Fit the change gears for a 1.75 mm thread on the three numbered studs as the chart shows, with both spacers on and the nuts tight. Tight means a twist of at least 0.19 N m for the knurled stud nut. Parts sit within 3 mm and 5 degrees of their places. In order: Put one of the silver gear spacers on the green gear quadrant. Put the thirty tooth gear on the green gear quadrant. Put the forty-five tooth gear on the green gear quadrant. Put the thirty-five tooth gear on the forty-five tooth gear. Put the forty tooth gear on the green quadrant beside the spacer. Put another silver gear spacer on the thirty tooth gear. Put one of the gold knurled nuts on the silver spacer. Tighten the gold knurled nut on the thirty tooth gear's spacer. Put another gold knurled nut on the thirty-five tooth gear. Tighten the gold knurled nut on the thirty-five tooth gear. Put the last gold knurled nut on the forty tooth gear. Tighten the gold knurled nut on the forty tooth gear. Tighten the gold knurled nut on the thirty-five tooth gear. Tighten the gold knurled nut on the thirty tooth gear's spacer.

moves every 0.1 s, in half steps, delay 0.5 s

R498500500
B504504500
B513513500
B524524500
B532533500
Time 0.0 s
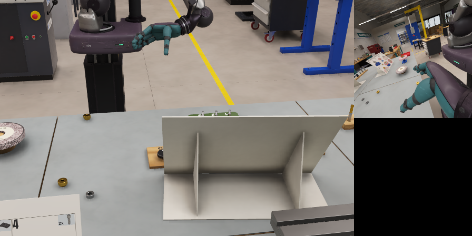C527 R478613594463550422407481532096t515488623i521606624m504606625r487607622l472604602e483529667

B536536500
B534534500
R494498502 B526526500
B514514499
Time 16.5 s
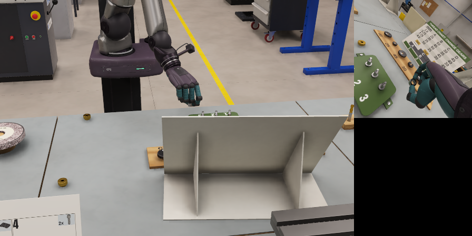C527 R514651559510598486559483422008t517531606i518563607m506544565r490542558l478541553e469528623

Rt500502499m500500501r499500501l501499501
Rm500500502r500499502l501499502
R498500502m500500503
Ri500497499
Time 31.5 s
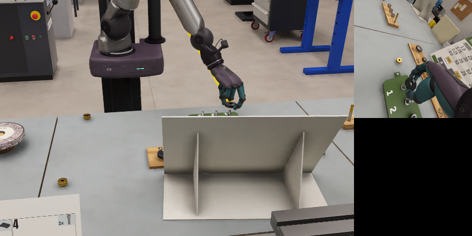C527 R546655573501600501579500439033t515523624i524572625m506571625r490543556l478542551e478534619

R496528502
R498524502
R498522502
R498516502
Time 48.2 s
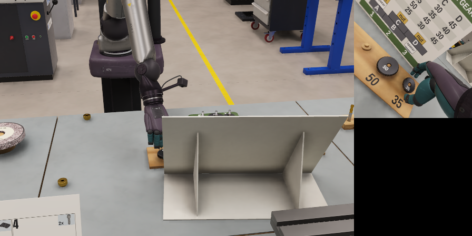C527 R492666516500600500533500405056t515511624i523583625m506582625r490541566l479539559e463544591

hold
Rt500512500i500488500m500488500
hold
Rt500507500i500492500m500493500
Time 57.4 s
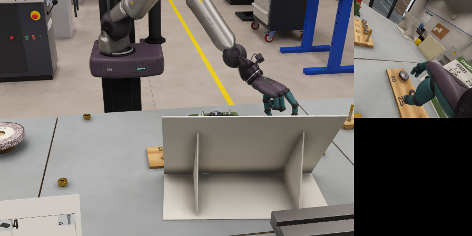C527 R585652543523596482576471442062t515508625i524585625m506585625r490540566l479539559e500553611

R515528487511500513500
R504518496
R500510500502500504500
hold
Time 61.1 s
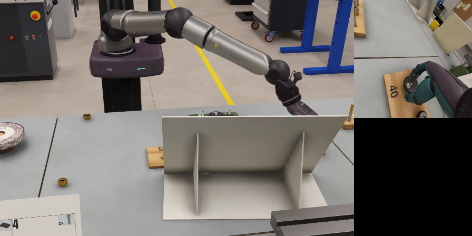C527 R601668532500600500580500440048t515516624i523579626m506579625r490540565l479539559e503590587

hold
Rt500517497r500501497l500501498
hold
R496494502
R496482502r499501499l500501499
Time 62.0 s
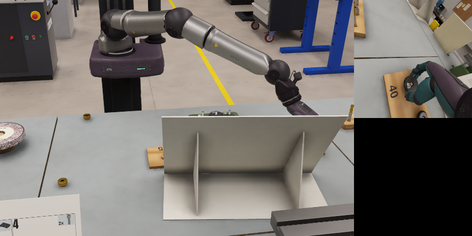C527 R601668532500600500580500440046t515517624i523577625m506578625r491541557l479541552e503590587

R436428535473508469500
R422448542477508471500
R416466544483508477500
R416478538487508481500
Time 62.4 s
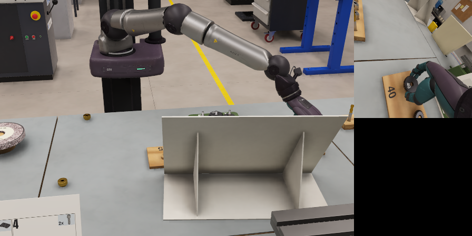C527 R601663532502600498579497439046t515517624i523577625m506578625r490541557l478542552e502587587

R416480534487510483500
R402482539489512487500
R386484549490514492500
R371488556494516496500
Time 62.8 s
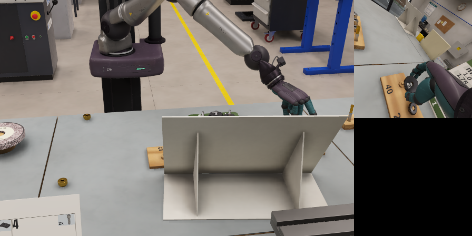C527 R593653537518597484575476438046t515517624i523577625m506578625r490543556l478542551e498563598

R365492562498516500500
R365496564502516502500
R365498564506516506500
R365500564511516513500
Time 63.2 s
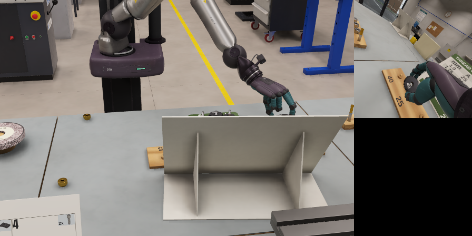C527 R580651543526594477570466437046t515517624i523577625m506578625r490543556l478542551e506554622

R367500564519518519500
R369504562529518523500
R375506558535518528500
R392512549533516526500
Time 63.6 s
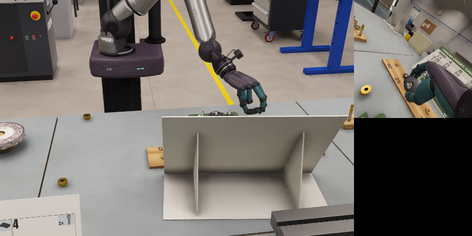C527 R557649553524594474563465431046t515517624i523577625m506578625r490543556l478542551e504546640

R414516540529512523500
R441518529521508517500
R463516518515506513500
R479514511
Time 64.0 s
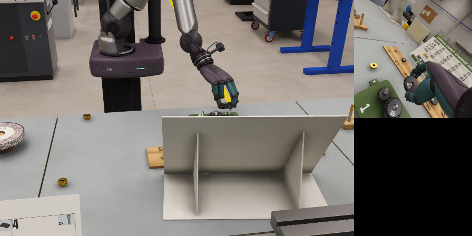C527 R538650562515597482558477422046t515517624i523577625m506578625r490543556l478542551e495539643

R490510506506502504500
R494504504504500502500
R496500502
hold
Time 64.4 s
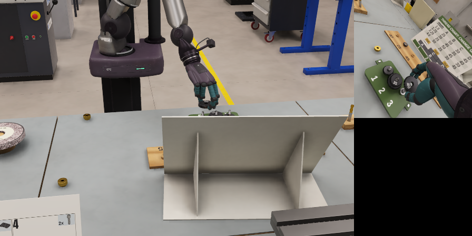C527 R525652568503600497554496416046t515517624i523577625m506578625r490543556l478542551e483531638

hold
hold
hold
Rt502517497
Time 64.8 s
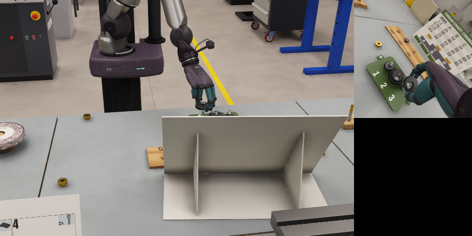C527 R523654569500600500554500416046t515517624i523577625m506578625r490543556l478542551e481530636

R498498500
R498500500
hold
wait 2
R500508502500506500500
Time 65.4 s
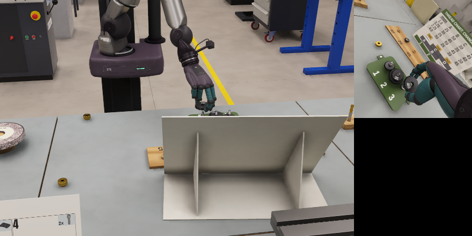C527 R523654569500600500554500416046t515517624i523577625m506578625r490543556l478542551e480530635

R500518502500510500500
R500526504500510500500
R500530502
R498530502
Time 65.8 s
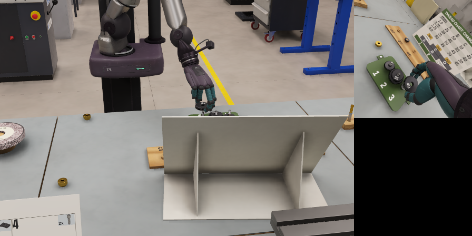C527 R523654569500600500554500416046t516517624i523577625m506578625r490543556l478542551e481530635

R498530500
R498526502
R498522502
R498514502
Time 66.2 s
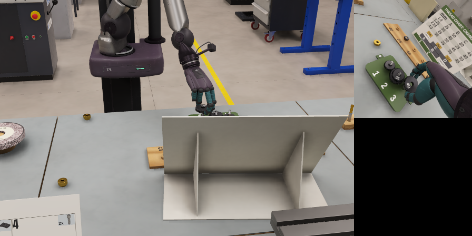C527 R523657569500600501550501413046t516517624i523577625m506578625r490543556l478542551e484532636

hold
hold
hold
Rt500513498i500494499m500493499
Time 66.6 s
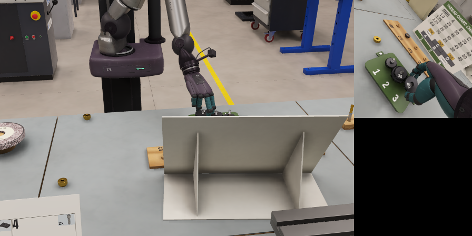C527 R523662569500600501549501413046t515516624i523577625m506577625r490543556l478542551e490536636

R498500502t500505500i500498500m500498500
Rt500499500i500501500m500501500
Rt500497500i500503500m500503500
Rt500495500i500505500m500505500
Rt500494500i500506500m500506500r500498503l500499502
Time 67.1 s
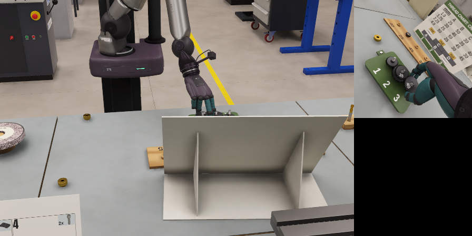C527 R523664569500600500550500413046t516516624i523577625m506577625r490543556l478542551e492537636

Rt500496500i500504500m500503500r500498506l501498505
Rt500499500r500499504
Rr500499503l500499502
Rr500500502l500500502
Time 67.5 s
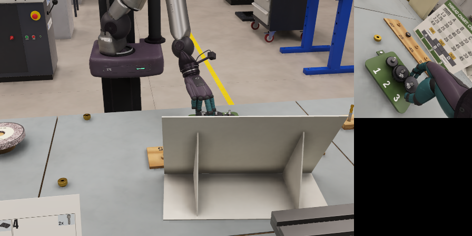C527 R523664570500600500550500413051t515514624i524579626m506580625r490543556l478542551e492537636

hold
Rr500500502
Rr500500502l500500502
Rr500500502
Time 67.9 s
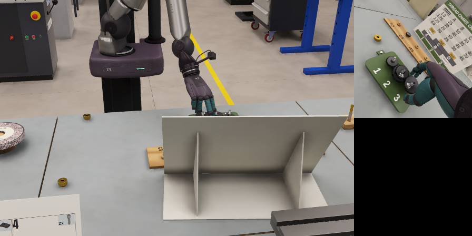C527 R523664570500600500550501413059t515510625i524584626m506584625r490541561l478539556e492537636

Rr500500502
R498488500l501500501
R498472500r500499501
R498454500
R498446502
R496452502
R498468502
hold
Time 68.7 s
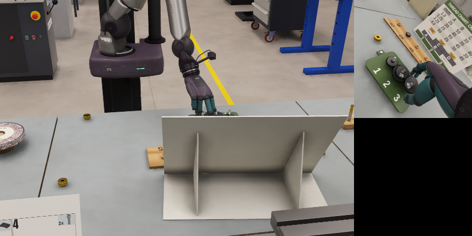C527 R523664570500600501550501413059t515510625i524584626m506584625r490541565l478539559e492537636

hold
hold
hold
hold
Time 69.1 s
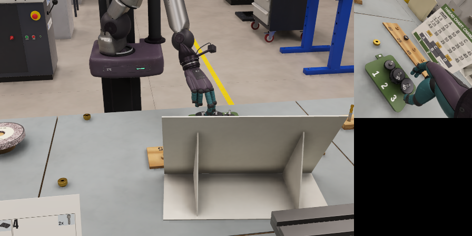C527 R523657569500600500550500413059t515510625i524584626m506584625r490540566l479539559e485532637

Rt500498500i499503500m500495498
Rt500491501i497510501m499481489
Rt500483500i495514500m499463468
Rt500481498i494518498m500467460
Ri494512497m501481462
Rt500493498
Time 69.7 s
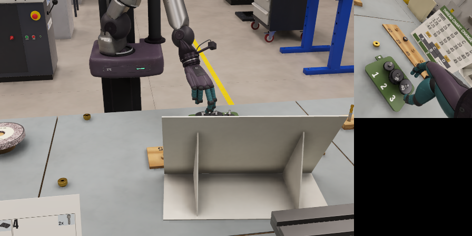C527 R523655569500600500550501413059t515510625i524584626m506584625r490540566l479539559e483531637

hold
Rm500500497
hold
R492492494496502498500t500515501i500489500
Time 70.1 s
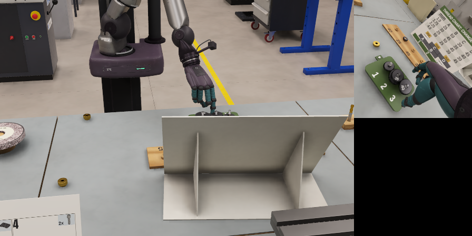C527 R523655569500600500550501413064t515495625i519599626m505549597r490540566l479539559e483531637

R481478483488504493500t500517499
R464472462481510489500t500516497
R447472441471516485500t500511491i500491489e552526551
R432478421465522484500t501512484i501488482e576546540
R420486406463524484500t501511486i501489484e591562520
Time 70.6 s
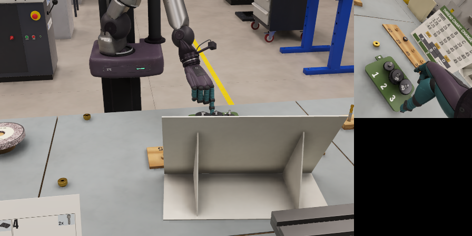C527 R523655569500600500550501413070t515488623i515601625m506544575r490540566l479539559e483531637

R415490396467526486500t501511491i501491491
R411496392474526491500t499501499i499501501
R411498388482526493500t500505499i501495499m500500498r500500499l500500499
R411500388488524497500i501495499m500499500r500500501l500499500
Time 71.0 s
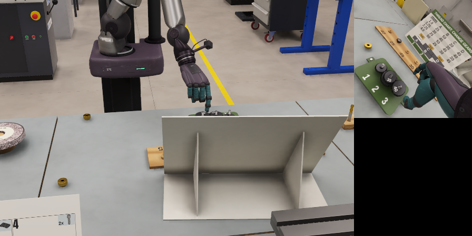C527 R519652564504600492546491411044t515507620i515588624m506544574r490540566l479539559e485532642

R413498386492522498500i501498498
R413500388496522500500i500498500m500500501r500500501l500500501e498526406
R413498388496520500500t500500499i500497500r500500499l500501500e489524405
R411498388498520500500t500501500i500498500r500501500e483524405
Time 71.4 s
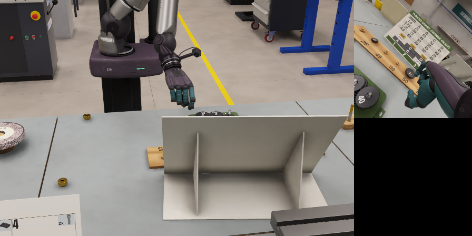C527 R507650548509596474532472409025t517519607i516575608m506544574r490540566l479539559e498541641

R411498388496518500500t500501500i500496499m500500499r500500499
R411498388496518500500i500501500m501500500r500500501
R411498388496516500500m500500501l500499500
R411498388496514500500m500500501
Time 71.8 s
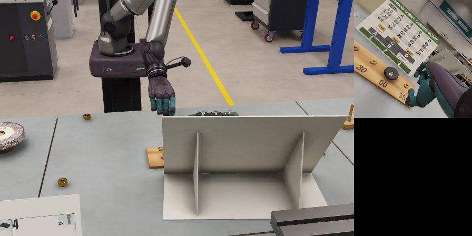C527 R494650529507594468520467408020t516523606i517573607m506543574r490540566l479539559e500545627

R411498388496514500500
R411498388496512500500e446532413
R413498388496512500500r500500499e442534415
R411498390496510500500e434536417
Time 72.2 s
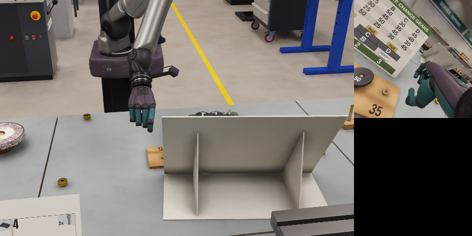C527 R480650511504594466510466407017t516524606i517569607m506544574r490540566l479540559e496549612

R413498388498510500500e420532418
R411500388500508500500e398528421
R423500402504508498500e387520433
R441500427506506498500
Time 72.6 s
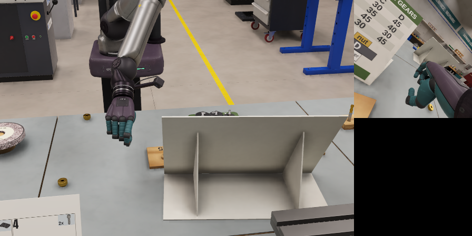C527 R466650493501593464503464407018t516524606i517571607m506544575r490540567l478539559e488553597

R460500454508504498500
R473502469508502500500
R477506473508502500500
R481510473510500500500
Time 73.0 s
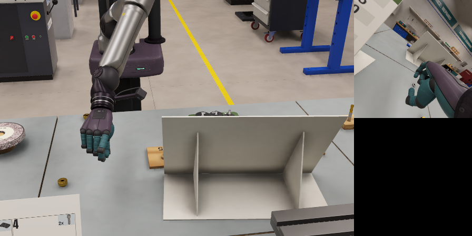C527 R453650475499593464498464407018t516524606i517571607m506544575r490540566l478539559e476558584

R479500471508502498500
R477492471506502498500e347528485
R475490469506502498500e373544486
R472510461516502499500e383580474
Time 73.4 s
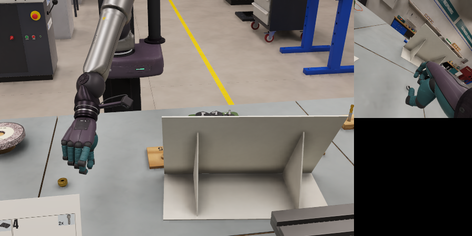C527 R445651465499595468496468405018t516524606i517571607m506544575r490540566l478539559e459559577

R464530450526502497500
R462548450532500496500
R468558462534498496500
R479554479528498497500
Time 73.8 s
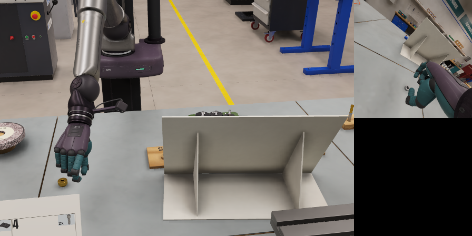C527 R442653460498596473495473404018t516524606i517571607m506544575r490540566l478539559e436561574

R490544492522498497500
R498530498514498499500
hold
R500508502504500500500
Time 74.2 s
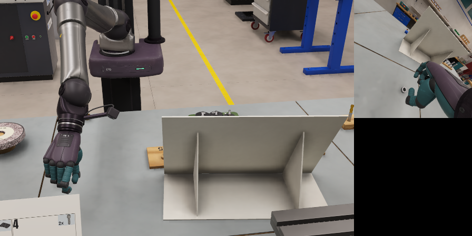C527 R437656453498599484493484402018t516524606i517571607m506544575r490540566l478539559e420576569

hold
hold
hold
hold
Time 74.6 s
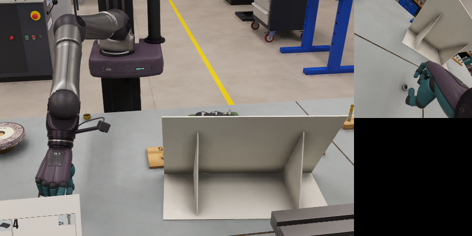C527 R435664451500600498494498400018t516524606i517571607m506544575r490540566l478539559e420591565

hold
hold
R502498504
hold
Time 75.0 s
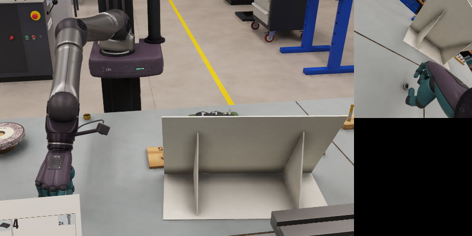C527 R435665451500600500494500400018t516524606i517571607m506544575r490540566l478539559e421592564

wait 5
R498524502
R496546502
R496556504
R498546504
R498532504
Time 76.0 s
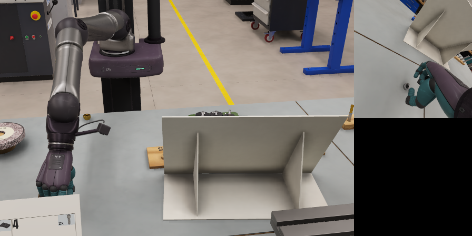C527 R435665451500600500494500400018t516524606i517571607m506544575r490540566l478539559e421592564

R500524502
R500514502
hold
hold
